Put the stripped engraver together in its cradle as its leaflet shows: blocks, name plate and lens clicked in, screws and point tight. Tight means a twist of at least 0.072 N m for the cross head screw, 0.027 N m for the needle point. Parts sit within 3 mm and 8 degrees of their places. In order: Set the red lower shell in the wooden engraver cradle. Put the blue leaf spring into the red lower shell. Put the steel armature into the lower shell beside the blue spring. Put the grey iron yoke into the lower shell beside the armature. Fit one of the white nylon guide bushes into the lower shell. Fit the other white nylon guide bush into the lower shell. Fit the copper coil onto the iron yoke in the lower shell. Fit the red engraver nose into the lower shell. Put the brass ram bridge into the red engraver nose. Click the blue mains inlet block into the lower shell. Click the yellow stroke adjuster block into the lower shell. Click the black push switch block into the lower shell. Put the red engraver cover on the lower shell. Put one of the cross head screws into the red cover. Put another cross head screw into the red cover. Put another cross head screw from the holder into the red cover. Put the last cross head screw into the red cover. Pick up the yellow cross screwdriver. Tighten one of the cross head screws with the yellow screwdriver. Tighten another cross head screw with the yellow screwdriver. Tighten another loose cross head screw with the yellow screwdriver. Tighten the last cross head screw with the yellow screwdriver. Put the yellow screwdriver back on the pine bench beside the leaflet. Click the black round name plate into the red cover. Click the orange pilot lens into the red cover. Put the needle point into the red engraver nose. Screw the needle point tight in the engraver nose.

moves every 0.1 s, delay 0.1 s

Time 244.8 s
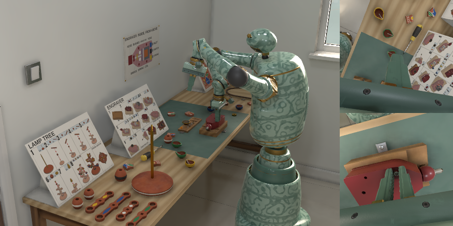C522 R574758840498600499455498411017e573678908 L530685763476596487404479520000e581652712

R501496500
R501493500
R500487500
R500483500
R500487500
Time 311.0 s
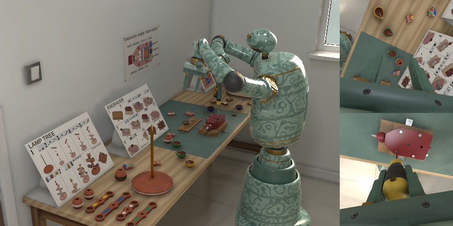C522 R575722840496600501523500597031e580655910 L531685763476596487404479520048e577658712

R500503500499556500500
R500504500499556500500
R501504500500557500500
R501503500500557501500
R501503500499556501500
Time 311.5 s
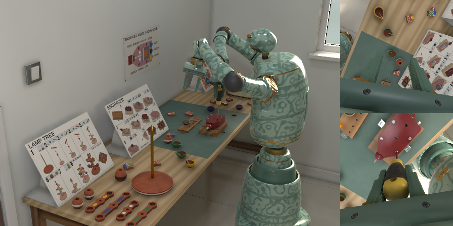C522 R575722840498600503596501529031e586641905 L531685763476596487404479520048e577658712

R501503500499556501500
R500503500500556501500
R500503500500557501500
R500504500500557501500
R500503500500556501500
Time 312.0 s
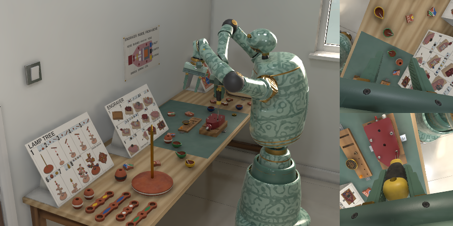C522 R575722840500600502579502439031e593632898 L531685763476596487404479520048e577658712

R500503500500556501500
R501503500500556502500
R501503500500556502500
R500503500500556501500
R500503500500553501500
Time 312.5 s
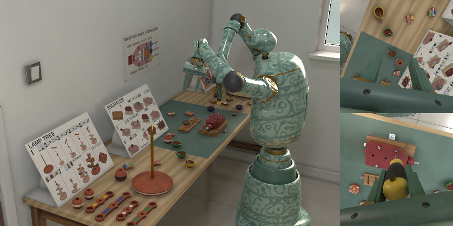C522 R575722839500600501488501401031e603622888 L531685763476596487404479520048e577658712

R500503500500533501500
R500503501500512501500
R500503501
hold
R500502500501500500500e496502502
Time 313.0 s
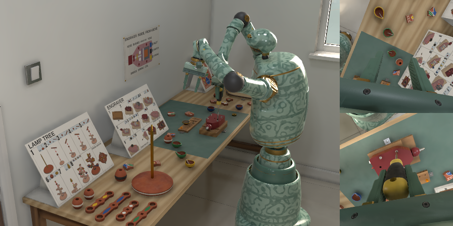C522 R575722839500600500442500419031e607620884 L531685763476596487404479520048e577658712

R500497500501497500500e493504510
R500492501500490499500e490507519
R501492501500471499500e476519534
R501496500500454499500e462535542
R499499500500446499500e465538534
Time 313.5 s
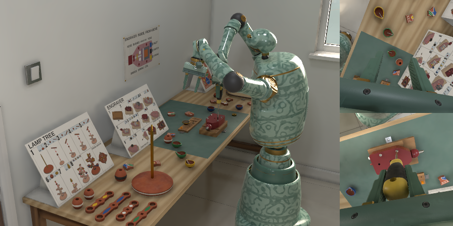C522 R576719839501600501460501408031e601624892 L531685763476596487404479520048e577658712

R499500500500445499500
R501499500501445500500
R501499500501445500500
R501500500501445499500
R500500500500445499500
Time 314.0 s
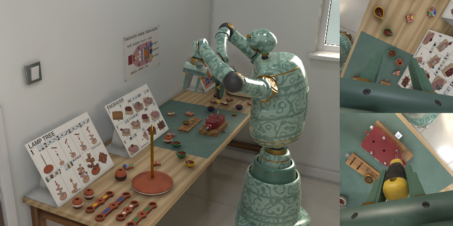C522 R575719840500600503558502419031e587641905 L531685763476596487404479520048e577658712

R500500500500445499500
R501500500501445499500
R501500500501445500500
R500500500500445500500e491523504
R500500500500445499500
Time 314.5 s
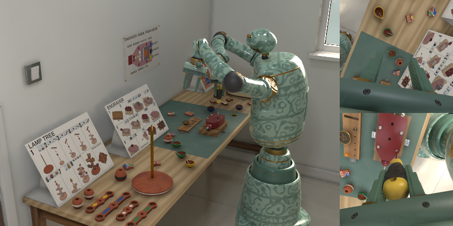C522 R575719840498600503598502520031e579657909 L531685763476596487404479520048e577658712

R500499500501444500500
R501499500501445500500
R501500499500445500500
R501500500500444499500
R500500500501445499500e494529499
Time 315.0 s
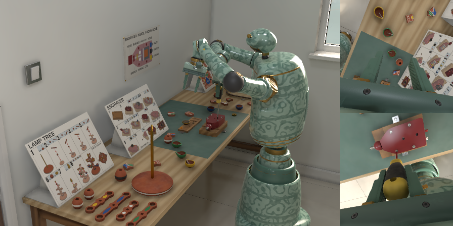C522 R575719840496600501532500595031e575671911 L531685763476596487404479520048e577658712

R500500500501445500500
R501500499500445500500
R502499500500445500500e497528495
R501499500500445500500e498521496
R500500500501445500500e499509498
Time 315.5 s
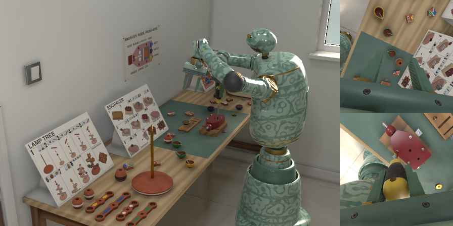C522 R575719840497600499434499575031e573686909 L531685763476596487404479520048e577658712

R501500500501445499500e500500500
R501499500501444499500e500499501
R501499500500444500500e500500500
R501500500500445500500
R500499501500445499500
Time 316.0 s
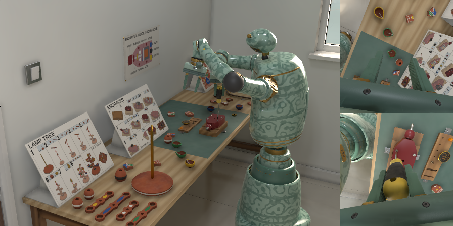C522 R575719840499600499402499480031e573687908 L531685763476596487404479520048e577658712

R501499501501445499500
R501500500501448500500
R501500499500468500500
R500499500500489500500
hold
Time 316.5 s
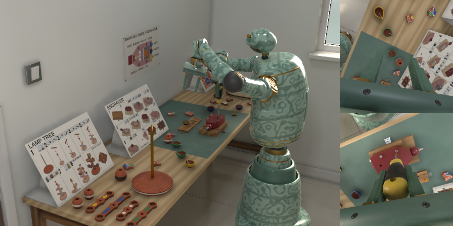C522 R575719840501600500446500416031e573694906 L531685763476596487404479520048e577658712

R501500500
hold
R501502500
R500504501
R500506501
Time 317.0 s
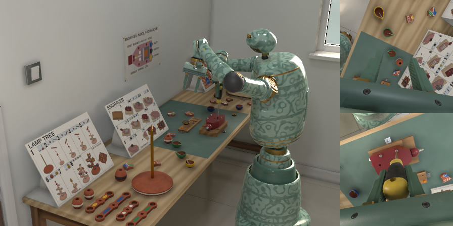C522 R575720840501600500447500415031e573695906 L531685763476596487404479520048e577658712

R500508500500502500500
R501506500500509500500
R501505500501516500500
R501504500500520500500
R500504501500521500500
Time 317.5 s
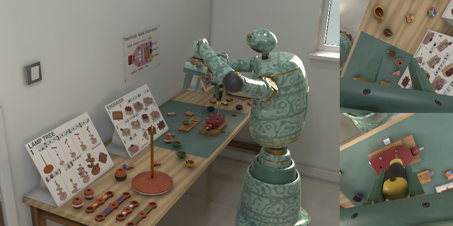C522 R575722840500600500434500425031e573694907 L531685763476596487404479520048e577658712

R500503501500516499500
R500500500500496500500
hold
hold
hold
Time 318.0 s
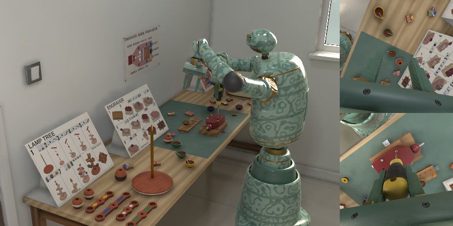C522 R575722840500600499428499430031e573694907 L531685763476596487404479520048e577658712

hold
R500501500500507500500
R500502500500513500500
R501502500500515501500
R501502500500514501500
R500502500500509500500 L500500500
